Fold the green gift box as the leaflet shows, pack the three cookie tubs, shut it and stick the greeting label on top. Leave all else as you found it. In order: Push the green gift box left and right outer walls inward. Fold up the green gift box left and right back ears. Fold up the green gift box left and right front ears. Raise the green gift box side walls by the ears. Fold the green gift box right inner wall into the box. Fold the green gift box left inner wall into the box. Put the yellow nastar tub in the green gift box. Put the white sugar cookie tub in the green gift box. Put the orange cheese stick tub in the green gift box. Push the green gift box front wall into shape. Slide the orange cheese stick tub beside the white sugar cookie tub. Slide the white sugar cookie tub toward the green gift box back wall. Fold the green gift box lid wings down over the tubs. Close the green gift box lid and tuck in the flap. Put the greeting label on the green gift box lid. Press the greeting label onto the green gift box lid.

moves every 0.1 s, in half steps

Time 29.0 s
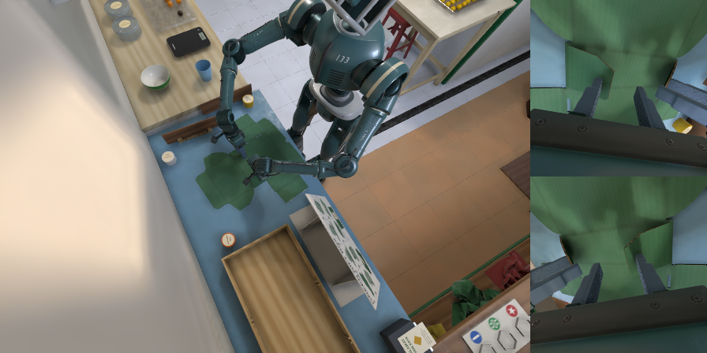C568 R471771386526590466447543573045e466703477 L485771369475590535447457573043e574717349

R506544494490500493490 L496544507510500507492
R504534497493500496500 L498534504
R503524499 L499524502502500501500
R500510500500500500500 L498510499
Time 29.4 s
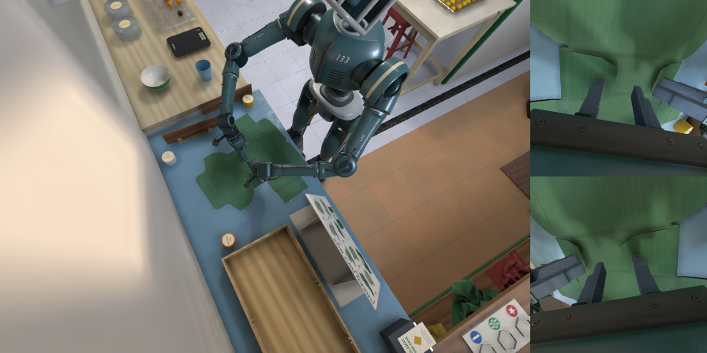C568 R472776385527588462448547571039e468708478 L485776369473588538449453572040e575721351

R499502502 L501502498
R494464506 L504464493
R487420516e477456526 L511420483e515466467
R476396532e471444541 L522394468e525454457
